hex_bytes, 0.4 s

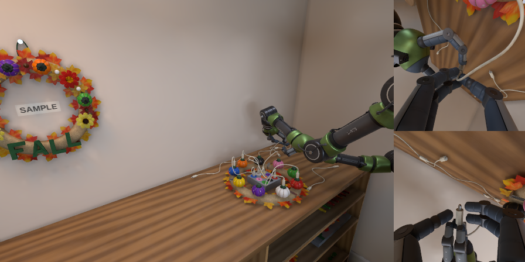R 530 511 1182, -52 40 75, -56 50 -65, 19, tips 0 -19 129, 12 17 130, -12 18 130. L 516 478 1183, 71 70 3, -57 55 61, 0, tips 0 6 144, 12 -8 147, -12 -1 145. Base. Camera 630, -1 31 95, 100 3 0

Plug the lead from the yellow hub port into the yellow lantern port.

8347BC7707F682D822D25800800800800800800800800800800800800800800800FFF800800800800800800800800800800800800
